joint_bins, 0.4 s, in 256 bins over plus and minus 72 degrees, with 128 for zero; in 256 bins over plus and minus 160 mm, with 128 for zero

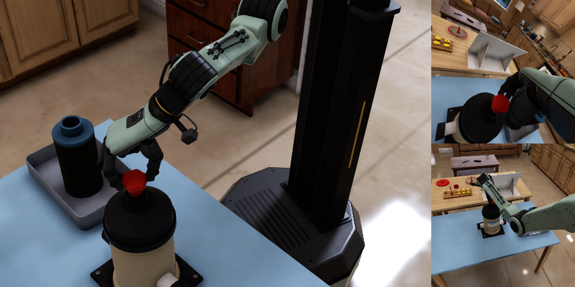R joints -37 33 72 -32 -86 57, 675 327 345, 0 0 -100, 92 -40 0, 39, tips 12 26 148, 32 84 150, 8 84 150, -13 52 68. Torso joints 842. Camera 904 1094 1155, -35 -65 -67, -88 47 1

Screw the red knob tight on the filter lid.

128 128 131 129 126 125 93 120 114 130 130 135 129 128 135 129 128 128 128 128
